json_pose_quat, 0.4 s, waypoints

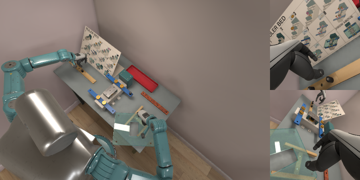R 384 -268 172, 0 0 -100, 54 84 0, 25, tips 15 19 124, 15 75 126, 6 43 74. L 568 349 114, 0 1 -100, -100 9 0, 18, tips 15 -24 124, 15 -70 125, 7 -44 74. Base. Camera 109 -297 1120, 42 16 -90, 48 -87 7
{"right": {"position": [0.384, -0.268, 0.172], "rotation": [0.001, -0.279, -0.960, 0.001], "gripper": 0.025, "thumb": [0.015, 0.019, 0.124], "index": [0.015, 0.075, 0.126], "middle": [0.006, 0.043, 0.074]}, "left": {"position": [0.568, 0.349, 0.114], "rotation": [0.003, -0.675, 0.738, 0.002], "gripper": 0.018, "thumb": [0.015, -0.024, 0.124], "index": [0.015, -0.070, 0.125], "middle": [0.007, -0.044, 0.074]}, "base": [0.000, 0.000, 0.000]}

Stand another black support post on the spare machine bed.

{"right": {"thumb": [0.014, 0.018, 0.124], "middle": [0.006, 0.044, 0.073]}, "left": {"position": [0.576, 0.510, 0.066], "rotation": [0.003, -0.692, 0.721, 0.002], "gripper": 0.019}}
